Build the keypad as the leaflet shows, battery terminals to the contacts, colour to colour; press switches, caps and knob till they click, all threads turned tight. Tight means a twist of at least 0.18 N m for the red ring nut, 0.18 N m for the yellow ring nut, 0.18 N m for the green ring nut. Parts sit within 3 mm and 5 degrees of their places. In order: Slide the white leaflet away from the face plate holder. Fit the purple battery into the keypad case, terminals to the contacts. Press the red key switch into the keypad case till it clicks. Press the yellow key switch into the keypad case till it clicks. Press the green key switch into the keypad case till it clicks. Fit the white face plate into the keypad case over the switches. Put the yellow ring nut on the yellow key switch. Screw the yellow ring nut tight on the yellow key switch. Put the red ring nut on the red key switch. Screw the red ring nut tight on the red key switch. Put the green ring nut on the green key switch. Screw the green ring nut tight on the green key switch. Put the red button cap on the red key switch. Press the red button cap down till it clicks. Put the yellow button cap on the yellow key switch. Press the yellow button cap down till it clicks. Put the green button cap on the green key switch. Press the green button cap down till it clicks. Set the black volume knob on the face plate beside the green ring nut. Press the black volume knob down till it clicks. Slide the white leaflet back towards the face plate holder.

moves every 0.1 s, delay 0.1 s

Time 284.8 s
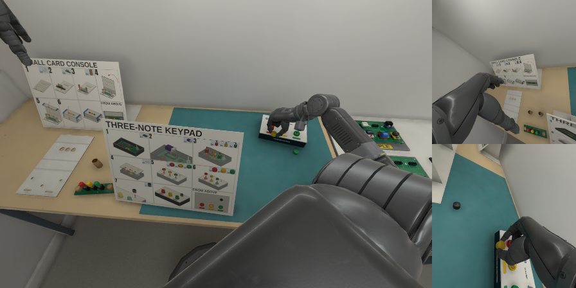C552 R565637379499600501425499566008t515529624i516560626m507544565r490541557l479541552e608595291 L402541351500600500558500418096t515512623i521394624m504394625r487393622l472396602e407546274 E465552

R526498517501505499500
R515504510
R507507504500502499500r500502499
hold
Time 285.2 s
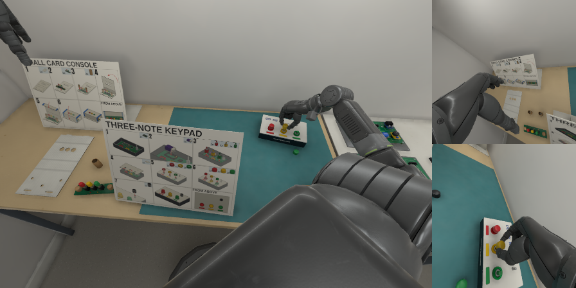C552 R576636386499600501430499571009t516529624i516560626m507545563r490542556l478542551e608593294 L402541350500600500558500418096t515512623i521394624m504394625r487393622l472396602e407547274 E465552

hold
R499499499501500500500
hold
hold
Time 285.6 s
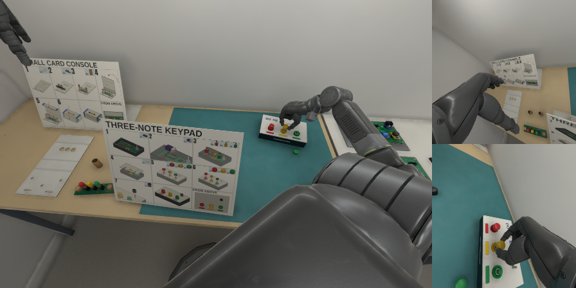C552 R577638387500600501431499572009t516529624i516560626m507545563r490543556l478542551e608594295 L402541350500600500558500418096t515512623i521394624m504394625r487393622l472396602e407547274 E465552

hold
R499501499
R499503500
R499504500
R500504499
